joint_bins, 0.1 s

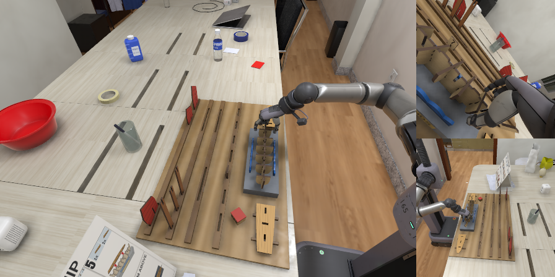R joints 144 108 39 123 -116 -62 22, 433 -344 102, 5 -1 -100, 100 1 5, 40, tips 13 3 105, 13 75 105, 5 37 56, -8 35 49. Torso joints 691. Base. Camera 495 294 711, 17 -66 -73, -98 -20 -5

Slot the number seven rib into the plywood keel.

128 128 129 129 128 126 130 128 128 130 128 128 126 128 128 128 130 128 128 129 128 128 128 128
